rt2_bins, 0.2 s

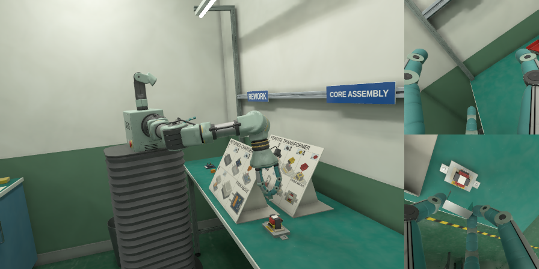R 277 -764 167, 8 -14 -99, -22 -97 11, 32, tips 0 -53 147, 7 6 147, -8 5 147. L 449 314 271, 94 -33 -7, -33 -94 -5, 142, tips 0 82 147, 71 -41 147, -71 -41 147. Base. Camera -260 -1467 520, 39 91 -16, 91 -40 -9

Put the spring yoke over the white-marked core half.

0 140 126 103 142 137 130 204 128 128 128 128 128 128 128 128 128 128 128 128 128 128 128 0 128 128 128 128 128 128 128 128 128 128 128 128
